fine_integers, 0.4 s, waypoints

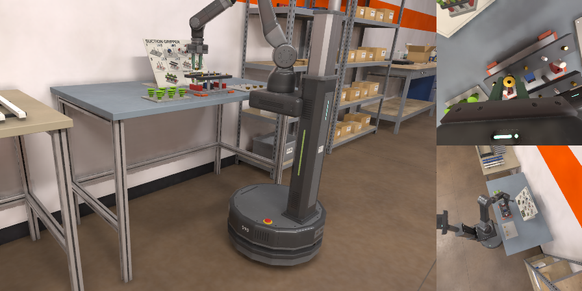R 452 245 983, 0 0 -100, -43 -90 0, 25. Base. Camera -880 1415 1153, 66 -68 -33, -70 -71 5
45158,24451,98265,-30610,6851,2,2456,0,0,0

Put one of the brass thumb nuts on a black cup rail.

45182,24450,97296,-30593,6873,-6,0,38,-18,-5
